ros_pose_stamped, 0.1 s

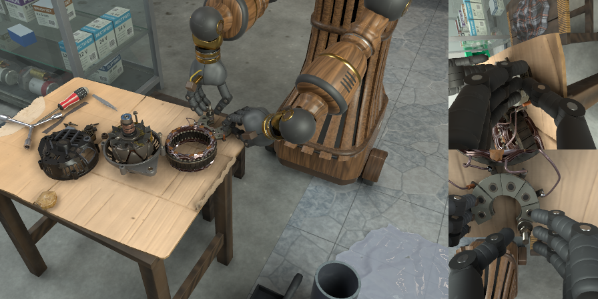R 493 -195 550, 0 0 -100, 9 -100 0, 22, tips 0 -20 145, 23 19 147, 0 19 147, -23 19 146. L 513 -112 525, -30 -79 -54, 20 50 -84, 0, tips 0 7 144, 23 -4 146, 0 -7 147, -23 -8 148. Camera 1271 288 1242, -64 -37 -68, -48 88 -2
right_pose: {position: {x: 0.4933, y: -0.1955, z: 0.5498}, orientation: {x: 0.999, y: 0.047, z: 0.002, w: 0.001}}
right_gripper: {position: 0.0218}
right_thumb: {thumb_x: 0.0000, thumb_y: -0.0202, thumb_z: 0.1448}
right_index: {index_x: 0.0230, index_y: 0.0185, index_z: 0.1465}
right_middle: {middle_x: 0.0000, middle_y: 0.0193, middle_z: 0.1468}
right_ring: {ring_x: -0.0230, ring_y: 0.0185, ring_z: 0.1462}
left_pose: {position: {x: 0.5127, y: -0.1118, z: 0.5255}, orientation: {x: -0.163, y: -0.863, z: 0.471, w: 0.082}}
left_gripper: {position: 0.0000}
left_thumb: {thumb_x: 0.0000, thumb_y: 0.0074, thumb_z: 0.1441}
left_index: {index_x: 0.0230, index_y: -0.0039, index_z: 0.1462}
left_middle: {middle_x: 0.0000, middle_y: -0.0072, middle_z: 0.1470}
left_ring: {ring_x: -0.0230, ring_y: -0.0084, ring_z: 0.1478}

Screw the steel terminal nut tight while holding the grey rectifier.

right_pose: {position: {x: 0.4921, y: -0.1959, z: 0.5494}, orientation: {x: 0.966, y: 0.258, z: 0.002, w: 0.001}}
right_gripper: {position: 0.0222}
right_thumb: {thumb_x: 0.0000, thumb_y: -0.0204, thumb_z: 0.1447}
right_index: {index_x: 0.0230, index_y: 0.0181, index_z: 0.1462}
right_middle: {middle_x: 0.0000, middle_y: 0.0198, middle_z: 0.1461}
right_ring: {ring_x: -0.0230, ring_y: 0.0187, ring_z: 0.1462}
left_pose: {position: {x: 0.5125, y: -0.1114, z: 0.5244}, orientation: {x: -0.162, y: -0.864, z: 0.470, w: 0.083}}
left_thumb: {thumb_x: 0.0000, thumb_y: 0.0054, thumb_z: 0.1441}
left_index: {index_x: 0.0230, index_y: -0.0037, index_z: 0.1462}
left_middle: {middle_x: 0.0000, middle_y: -0.0035, middle_z: 0.1463}
left_ring: {ring_x: -0.0230, ring_y: -0.0041, ring_z: 0.1459}
